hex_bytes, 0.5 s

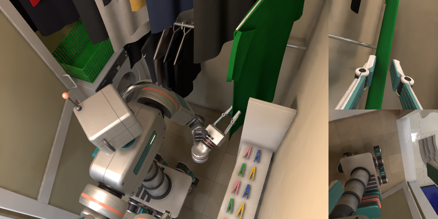R -197 1080 82, 0 100 0, -43 0 -90, 144. L 154 1133 633, 70 -37 62, 66 -2 -75, 28. Camera 2381, -14 85 51, 99 17 0

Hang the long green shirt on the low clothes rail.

8067FC9648008008000026BA7FF77E800800800DE8
